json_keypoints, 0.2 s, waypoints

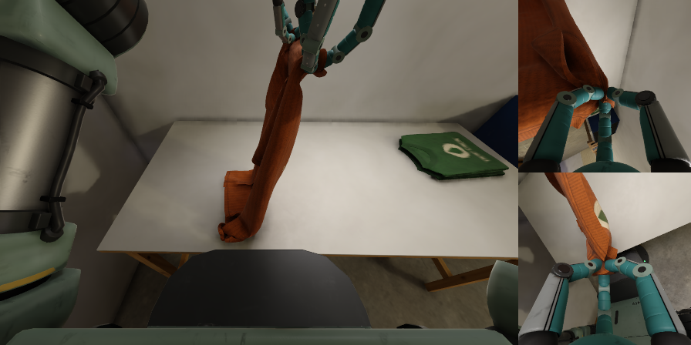R 386 -79 1310, 26 9 -96, -82 -50 -27, 5, tips 0 -12 145, 8 3 142, -10 5 143. L 613 -78 1300, 39 -29 -87, 85 48 22, 2, tips 0 10 144, 8 -4 143, -7 -4 143. Base. Head 0 48. Camera 105 -1 1389, 67 0 -75, 0 -100 0
{"right": {"points": [355.4, -89.7, 1425.5, 396.8, -72.7, 1313.5, 376.1, -85.2, 1306.7], "thumb": [0.0, -12.2, 144.6], "index": [8.0, 3.2, 142.3], "middle": [-9.6, 4.8, 143.2]}, "left": {"points": [566.5, -43.6, 1405.1, 622.8, -73.0, 1302.6, 603.7, -83.7, 1297.7], "thumb": [0.0, 10.2, 143.8], "index": [8.1, -4.4, 143.2], "middle": [-7.4, -3.8, 143.1]}, "base": [0.0, 0.0, 0.000], "head": [0.001, 0.836]}

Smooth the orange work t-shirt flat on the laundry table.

{"right": {"points": [354.8, -87.7, 1425.3, 397.1, -70.1, 1313.6, 374.8, -83.6, 1306.3], "thumb": [0.0, 6.4, 133.5], "index": [-12.0, -6.6, 127.7], "middle": [12.6, -7.0, 127.5]}, "left": {"points": [566.5, -41.7, 1405.0, 625.9, -69.3, 1303.4, 600.7, -83.6, 1296.9], "thumb": [0.0, -6.7, 133.5], "index": [-13.8, 7.4, 127.1], "middle": [14.4, 8.0, 126.9]}, "base": [0.0, -0.4, 0.000], "head": [-0.001, 0.836]}
